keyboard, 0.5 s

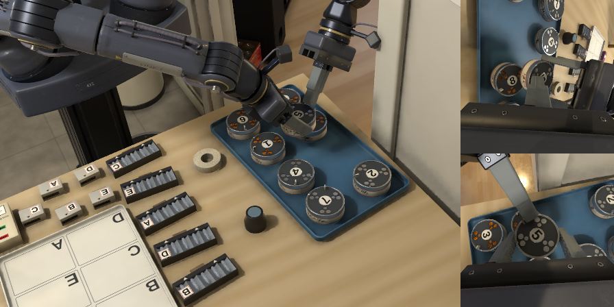R 34 871 950, 57 80 22, 36 0 -93, 69. L 65 845 972, -42 73 -54, -61 -67 -43, 0. Camera 1749, -8 71 70, 99 11 0

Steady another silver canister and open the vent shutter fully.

R> x8 L> a22 f2 w5
